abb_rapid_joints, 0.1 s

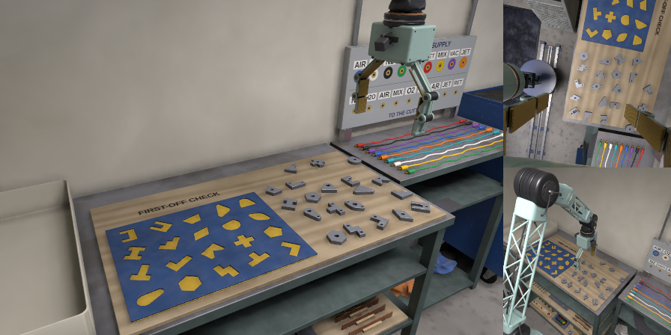R joints 87 20 113 0 47 -87, 66 -640 1151, 0 0 -100, 0 -100 0, 176. Torso joints 154. Base. Camera 826 -24 1485, -45 -77 -45, -86 50 0
MoveAbsJ [86.7,20.1,112.8,-0.2,47.1,-86.6], vmax, fine, tool0;
g_MoveTo 175.9;
Set_torso [154.0];
Set_base [0.0,0.0,0.0];

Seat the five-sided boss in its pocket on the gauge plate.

MoveAbsJ [86.9,20.1,112.8,0.0,47.2,-86.9], vmax, fine, tool0;
g_MoveTo 176.0;
Set_base [41.1,-2.1,0.1];
